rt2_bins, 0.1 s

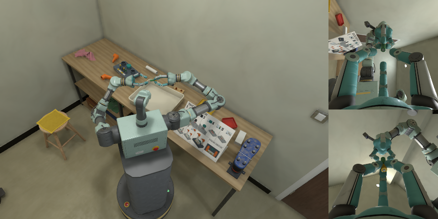R 403 -210 423, 32 93 -16, -92 35 18, 7, tips 0 -10 146, 11 6 146, -11 6 146. L 428 -138 411, -36 -92 16, 65 -13 75, 34, tips 0 25 146, 22 -13 147, -22 -13 147. Base. Camera -710 156 1429, 61 -25 -75, -32 -95 5

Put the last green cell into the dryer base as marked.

0 128 129 128 128 128 128 233 128 128 128 128 128 128 128 128 128 128 128 128 128 128 128 195 128 128 128 128 128 128 128 128 128 128 128 128
